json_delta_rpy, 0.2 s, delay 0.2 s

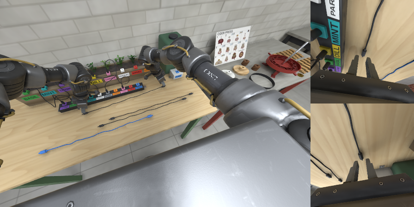R 659 -258 48, 5 -40 -91, 99 12 0, 22. L 591 320 47, -5 41 -91, -99 -12 0, 22. Base. Camera 120 -21 631, 53 -17 -83, -31 -95 0

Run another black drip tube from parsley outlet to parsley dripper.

{"right": {"position": {"x": 0.1, "y": 0.0, "z": -0.6}}, "left": {"position": {"x": 0.3, "y": -0.3, "z": -0.5}, "rotation": {"roll": 0.2, "pitch": -0.1, "yaw": 0.0}}}
